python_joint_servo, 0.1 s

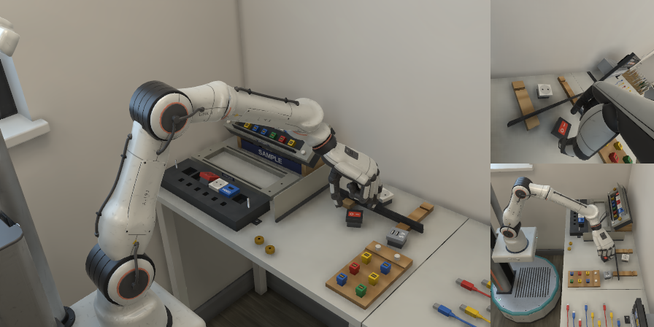R joints 6 20 98 -55 52 63, 686 -161 74, 0 0 -100, 53 -85 0, 41, tips 21 23 177, 22 109 178, 9 62 105, -14 57 93, -30 56 84. Torso joints 385. Base. Camera -303 -835 929, 57 64 -52, 71 -70 -8
arm.servo_j([0.112, 0.352, 1.709, -0.965, 0.913, 1.105])
arm.gripper.move(0.041)
arm.move_thumb(0.021, 0.023, 0.177)
arm.move_index(0.022, 0.109, 0.178)
arm.move_middle(0.009, 0.062, 0.105)
arm.move_ring(-0.014, 0.057, 0.093)
arm.move_little(-0.030, 0.056, 0.084)
torso.move(0.385)
base.move(0.000, 0.000, 0.000)

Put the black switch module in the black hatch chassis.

arm.servo_j([0.110, 0.354, 1.712, -0.974, 0.907, 1.117])
arm.move_middle(0.009, 0.062, 0.104)
